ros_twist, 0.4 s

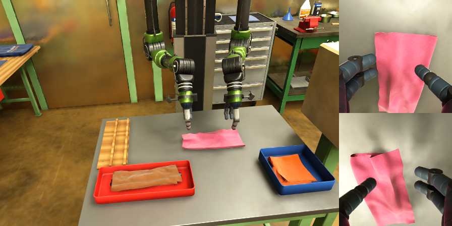R 469 -56 933, 0 8 -100, -100 1 0, 56, tips 0 -38 145, 12 36 147, -12 36 146. L 473 131 934, 0 -1 -100, 100 9 0, 56, tips 0 38 145, 12 -36 146, -12 -35 146. Base. Camera 1372 -87 1560, -84 -5 -54, -3 100 -4

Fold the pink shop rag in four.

right_twist: {linear: {x: 0.000, y: -0.005, z: 0.003}, angular: {x: 0.00, y: 0.00, z: 0.00}}
right_gripper: {position: 0.056}
right_thumb: {thumb_x: 0.000, thumb_y: 0.000, thumb_z: 0.000}
right_index: {index_x: 0.000, index_y: 0.000, index_z: 0.000}
right_middle: {middle_x: 0.000, middle_y: 0.000, middle_z: 0.000}
left_twist: {linear: {x: 0.000, y: 0.001, z: 0.001}, angular: {x: 0.00, y: 0.00, z: 0.00}}
left_gripper: {position: 0.056}
left_thumb: {thumb_x: 0.000, thumb_y: 0.000, thumb_z: 0.000}
left_index: {index_x: 0.000, index_y: 0.000, index_z: 0.000}
left_middle: {middle_x: 0.000, middle_y: 0.000, middle_z: 0.000}
cmd_vel: {linear: {x: 0.000, y: 0.000}, angular: {z: 0.000}}
